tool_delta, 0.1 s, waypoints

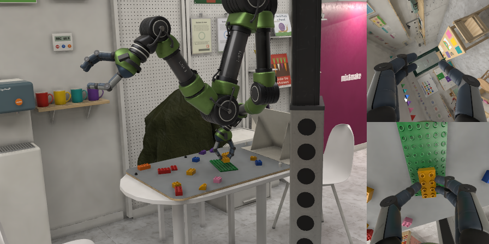R 188 620 2083, 3 100 0, 97 -3 23, 26, tips 0 -21 144, 12 21 146, -12 21 146. L -277 100 1213, -96 29 -2, 27 84 -47, 43, tips 0 30 145, 12 -29 146, -12 -29 146. Base. Camera 1422, -1 20 98, 100 4 0

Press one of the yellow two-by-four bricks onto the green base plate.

R500500510500500500486t500519493i500484494m500484494 L500501501499500500501t500500500i500500500m500500500 B500500500
